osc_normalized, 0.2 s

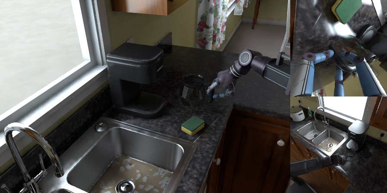R 439 629 1045, 4 59 -81, 5 81 59, 12, tips 0 -23 145, 7 5 145, -7 6 146. Camera -589 401 1705, 73 41 -55, 46 -89 -6

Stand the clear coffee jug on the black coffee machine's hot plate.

[-0.060, 0.085, -0.006, -0.011, 0.001, 0.027, 0.83, 0.000, 0.000, 0.000, 0.000, 0.000, 0.000, 0.000, 0.000, 0.000]
